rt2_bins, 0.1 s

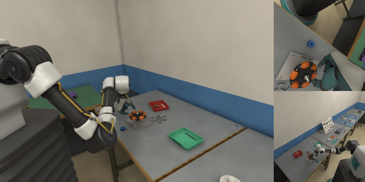R 445 -339 88, 62 -35 -70, -18 81 -57, 23, tips 15 20 124, 15 73 125, 6 43 70, -10 40 62, -22 39 56. Base. Camera -395 -622 526, 91 25 -34, 23 -97 -9

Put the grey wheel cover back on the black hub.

0 131 121 131 136 130 110 187 128 128 128 128 128 128 128 128 128 128 128 128 128 128 128 128 128 128
